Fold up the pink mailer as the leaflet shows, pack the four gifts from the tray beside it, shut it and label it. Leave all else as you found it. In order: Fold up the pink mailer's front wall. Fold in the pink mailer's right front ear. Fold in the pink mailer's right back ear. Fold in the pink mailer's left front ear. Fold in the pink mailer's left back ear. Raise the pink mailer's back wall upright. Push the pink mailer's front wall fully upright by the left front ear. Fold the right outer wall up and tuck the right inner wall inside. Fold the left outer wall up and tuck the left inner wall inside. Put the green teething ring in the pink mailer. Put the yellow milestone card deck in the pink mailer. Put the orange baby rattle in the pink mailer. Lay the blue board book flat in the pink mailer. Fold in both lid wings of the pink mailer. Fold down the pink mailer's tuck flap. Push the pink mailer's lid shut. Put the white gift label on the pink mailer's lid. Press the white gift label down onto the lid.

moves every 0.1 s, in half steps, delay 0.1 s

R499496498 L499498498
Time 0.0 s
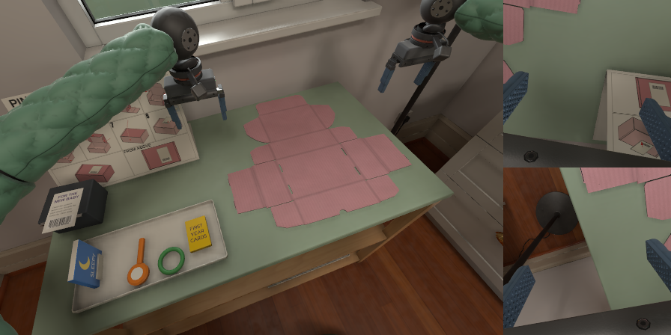C554 R605608400500600500403500477110e703568320 L460602363500600500403500477110e393562257

B496501500
B484504500
R500494493 L500494493 B470508500
B457511500
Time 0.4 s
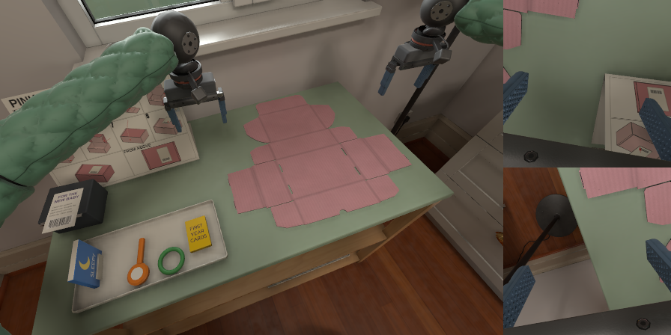C554 R605609396500600499403500477110e703568317 L461603360500600499403500477110e393562254

B449513501
R498496497 B445514500
B447514499
B454512499
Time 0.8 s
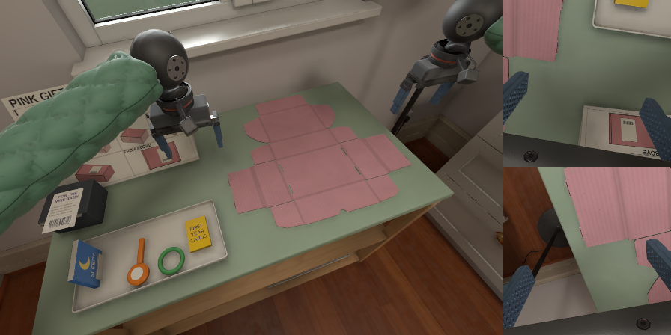C554 R605607371500600500403500477110e703568295 L460601335500600500403500477110e392562232

B466509500
B481505500
hold
hold
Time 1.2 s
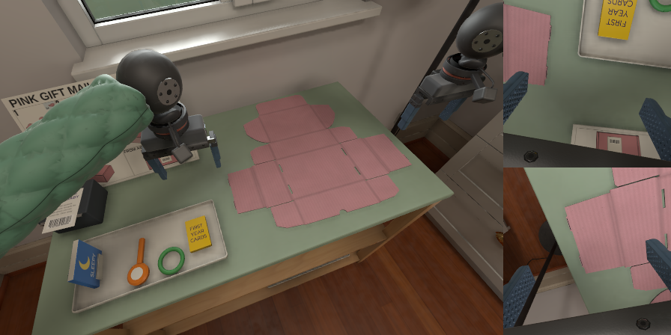C554 R605607359500600500403500477110e702568280 L460601323500600500403500477110e392562218

hold
hold
hold
hold
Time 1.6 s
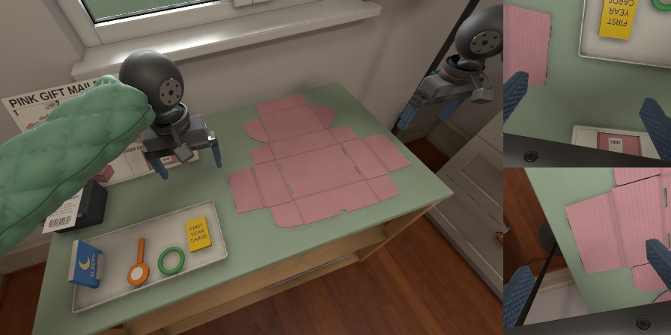C554 R605608360500600500403500477110e702568280 L460602323500600500403500477110e392562217

hold
hold
R487504484500486500460 L522506507502500496460
R472512466500470500460 L547514517502500492460
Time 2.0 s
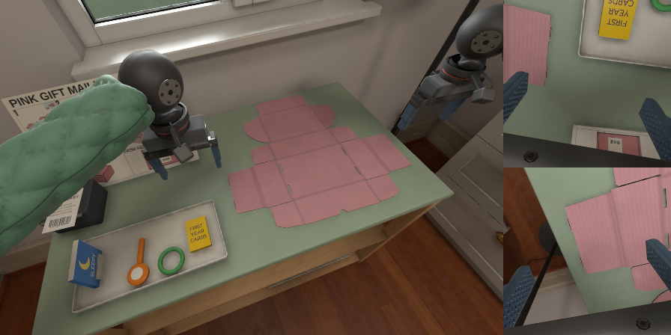C554 R605608360500600500403500476110e702568280 L460602324500600500403500477110e392562217

R456522448500452500460 L576528531504498488460
R445530438500440500460 L594536541504498485460e544524562
R438536433500434500460e481516518 L604540544505500482460
R436536430500432500460e476510518 L608540543504500481460
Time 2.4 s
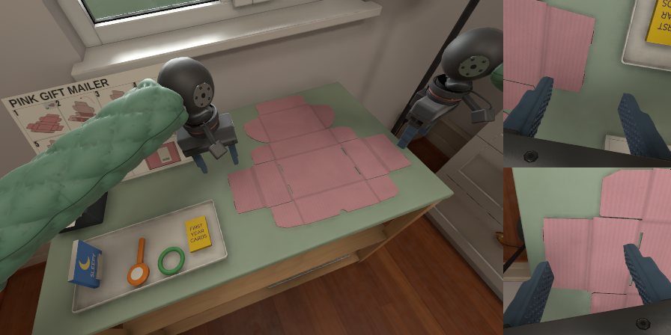C554 R595614348500600500419500441060e702571280 L478609332510600502403510476054e398566226

R436532430500434500460 L606540544505498482460
R437534431498436501470 L603542542505498482475
R435532431498432501500 L605536546507498481500e554544560
R436536430500432500500 L605540546507498481500e559542559
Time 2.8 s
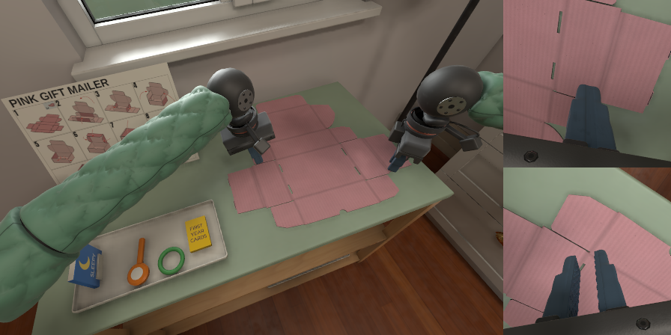C554 R581622333500600500458500409005e698573283 L500618342523597505406523475000e408573239

R437534431500434500500 L606540544507498481500e562542557
R437536431498436501500 L603542542505498482500
R441538436500438500500 L598546543505498482500
R449546445500446500500 L588552538506498484500
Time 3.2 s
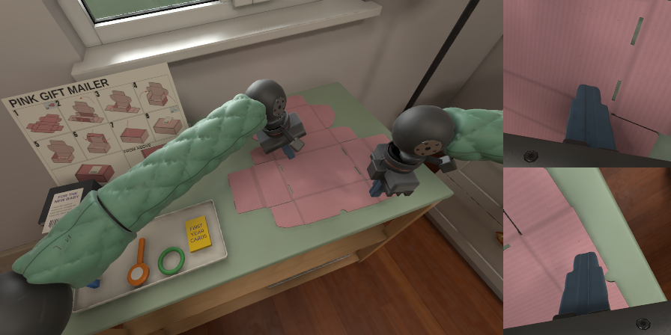C554 R568630319500600500506500400000e692576288 L523627352535593509410536475000e420580250

R467554464500466500500 L556558523505500489500e539548527
R487550484e487526509 L520556508
R498530494 L502530499
R499506498500500500500
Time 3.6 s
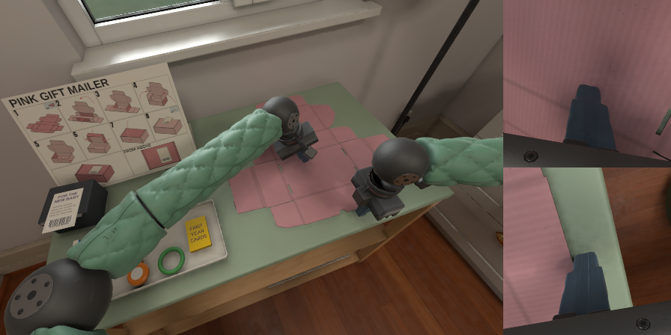C554 R563642313500600500527500404000e687581291 L533640357540591511412542476000e427589256

R499498498 L498498497
hold
hold
hold
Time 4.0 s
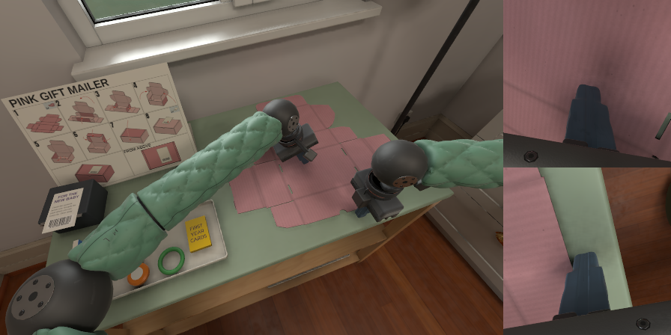C554 R563642313500600500527500404000e687582291 L533640357540591511412542476000e427590256

R498494497 L498494497
R498492497 L497492495
L497494495
hold
hold
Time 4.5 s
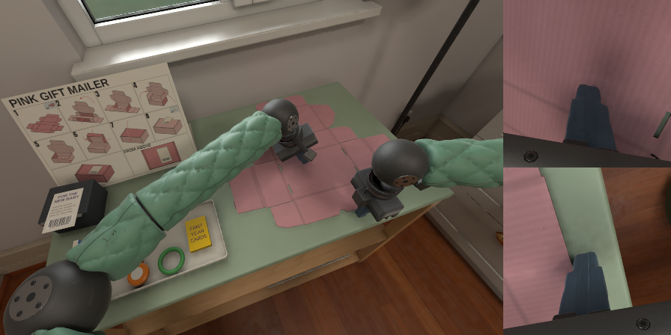C554 R563642312500600500527500404000e687581291 L533639357540591511412542476000e426590255

hold
R497508499 L499512498
R497516502 L499528498499500498500
R498516504 L500536500
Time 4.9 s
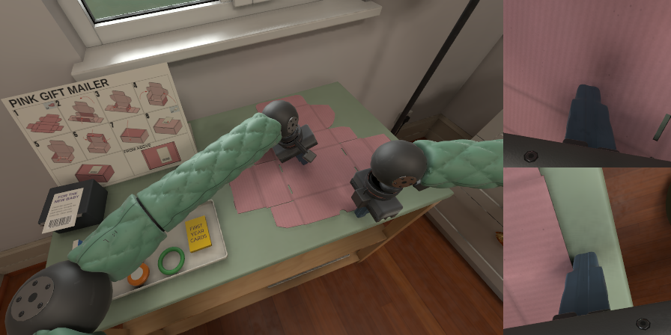C554 R562643313500600500527500404000e686582291 L533642357540591511412542476000e426590255

R498510504 L500530500
R497502507 L501522497
R496500512
R497498509
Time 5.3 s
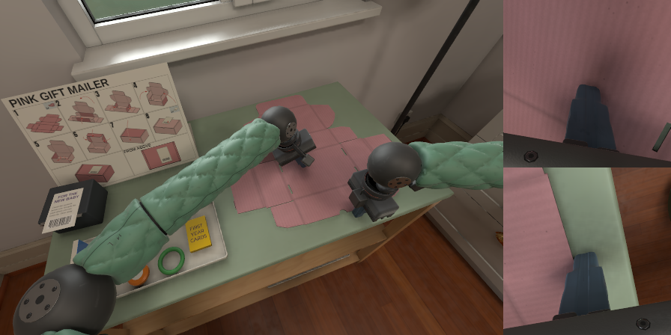C554 R562645314500600500527500404000e686583292 L533645357541590512413543476000e427593255

R497492502
R498486504
R496476505501500502500
R497466509
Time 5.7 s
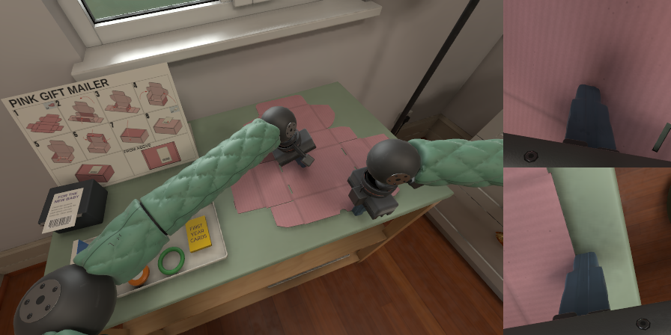C554 R562644315501600499527499404000e685583292 L533645357541590512413543476000e427594255

R494456513
R492454517e487482506
R491456523e487478506
R487460528
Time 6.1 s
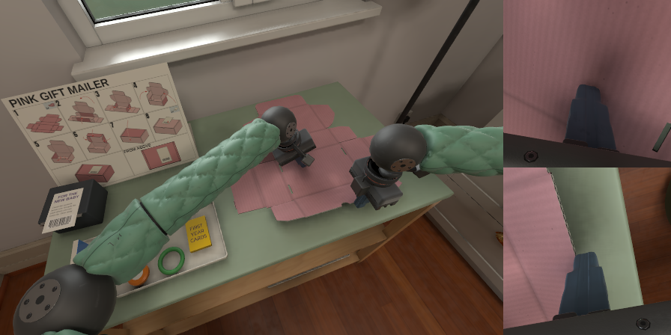C554 R562636317500600499527499404000e685580292 L533645357541590512413543476000e427593255

R488464532
R486470536 L501520494498500501500
R487476538 L502518496
R486484540 L502514496
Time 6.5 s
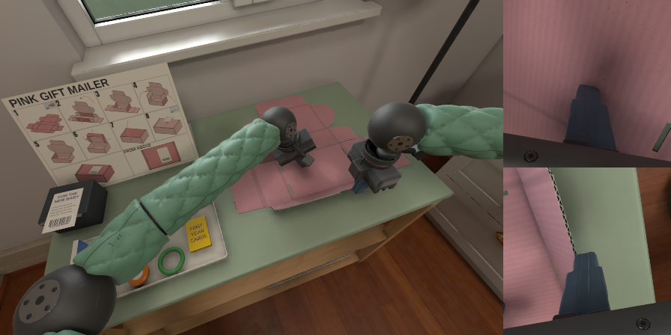C554 R560629324501600499527499404000e682576293 L533645357541590512413543476000e427593255

R486490540 L502508496
R484496542
R484502542
R486510540e474504512
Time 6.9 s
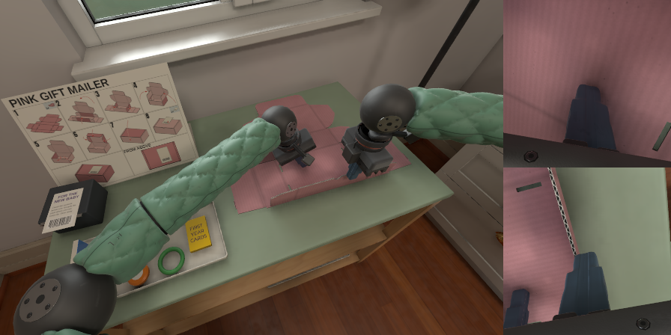C554 R557626333500600500527500404000e678575295 L533644357541590512413543476000e427593255

R487518538e474508512
R487526535
R488528532
R492522524
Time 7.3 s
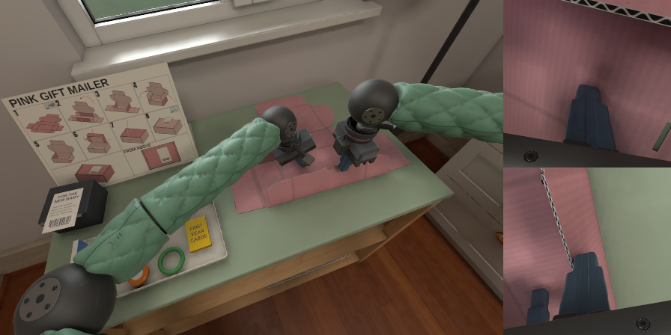C554 R555629341500600500527500404000e673576297 L533644357541590511413543476000e427593255

R496516515
R497508507
hold
hold
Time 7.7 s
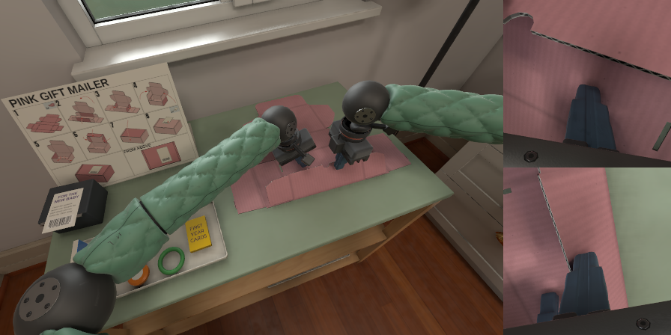C554 R554632345500600500527500404000e671578298 L533644357541590512413543476000e427593255

hold
R512494492500514500500
R523486487500530500500
R540482481499546498500 L499510496
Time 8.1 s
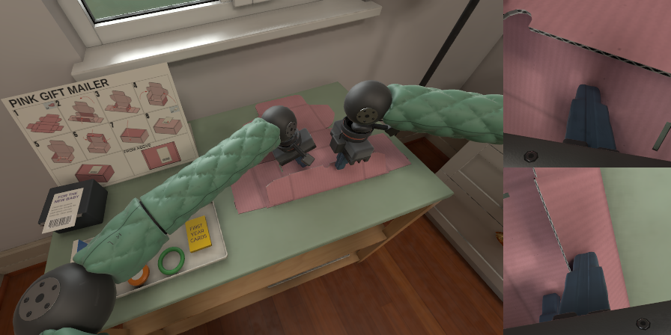C554 R555631344499600500520500402000e672578298 L533644357541590512413543476000e427593255

R551482476499558498500e537494483
R555488468499564498500e545492477
R557502460500564500500
R555514456500564500500
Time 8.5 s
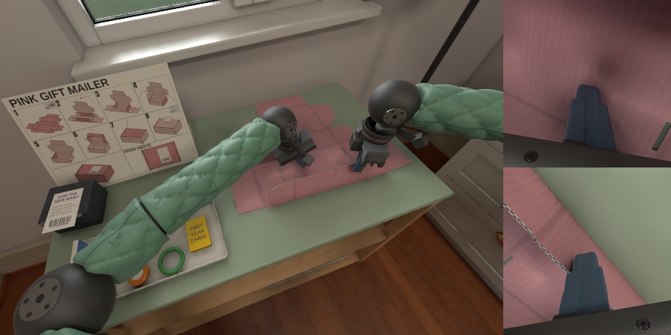C554 R566629338499600500478500403000e682576293 L533644357541590512413543476000e426593255

R554518455499564498500
R555522461499564498500
R553524472499562498500e546512472
R553524489500562500500e538510474
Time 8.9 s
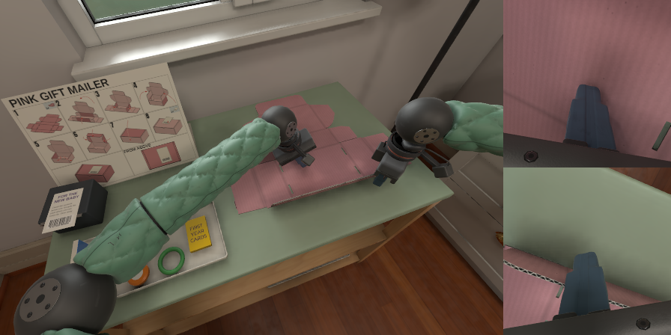C554 R578634330500600500435500424000e695578286 L533644357541590512413543476000e426593255

R553524503500564500500e531512477
R554526512499564498500e529518478 Le512510507
R548522521499558498500e523518484
R531500547500538500500e498502501
